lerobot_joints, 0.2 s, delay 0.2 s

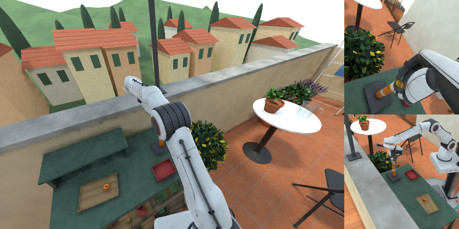R joints -19 41 62 -73 135 90, 639 98 1000, -1 0 -100, -53 -85 1, 18, tips 22 46 176, 34 86 178, 8 84 178, -14 57 86, -30 57 77. Torso joints 488. Base. Camera 27 141 1566, 77 -16 -62, -20 -98 0
{"j1.pos": -19.3, "j2.pos": 41.1, "j3.pos": 62.3, "j4.pos": -73.3, "j5.pos": 134.9, "j6.pos": 90.0, "grip.pos": 14, "thumb_x.pos": 21.7, "thumb_y.pos": 45.6, "thumb_z.pos": 175.9, "index_x.pos": 33.7, "index_y.pos": 86.4, "index_z.pos": 177.6, "middle_x.pos": 8.2, "middle_y.pos": 84.2, "middle_z.pos": 177.5, "ring_x.pos": -13.5, "ring_y.pos": 56.8, "ring_z.pos": 85.7, "little_x.pos": -29.8, "little_y.pos": 56.7, "little_z.pos": 77.1, "t1.pos": 487.9, "forward.pos": 0.0, "left.pos": 0.0, "turn_left.pos": 0.0}

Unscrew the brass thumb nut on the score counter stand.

{"j1.pos": -22.7, "j2.pos": 24.8, "j3.pos": 87.6, "j4.pos": -65.3, "j5.pos": 95.1, "j6.pos": 83.7, "grip.pos": 3, "thumb_x.pos": 22.9, "thumb_y.pos": 58.3, "thumb_z.pos": 172.5, "index_x.pos": 32.7, "index_y.pos": 80.4, "index_z.pos": 175.9, "middle_x.pos": 8.1, "middle_y.pos": 78.2, "middle_z.pos": 175.3, "ring_x.pos": -14.5, "ring_y.pos": 58.3, "ring_z.pos": 80.4, "little_x.pos": -30.1, "little_y.pos": 58.3, "little_z.pos": 73.1, "t1.pos": 487.7, "forward.pos": 0.0, "left.pos": -0.1, "turn_left.pos": 0.0}
